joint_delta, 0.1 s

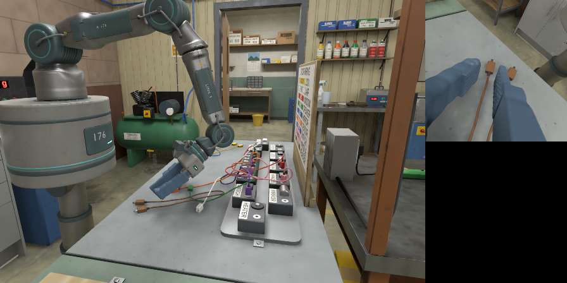R joints 0 74 89 -31 69 -10, 417 -122 916, -66 -48 -57, -59 81 0, 24. Torso joints 411. Base. Camera 735 -749 1237, -22 94 -25, 97 22 -2

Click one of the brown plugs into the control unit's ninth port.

R504504506492490504500 B500500500
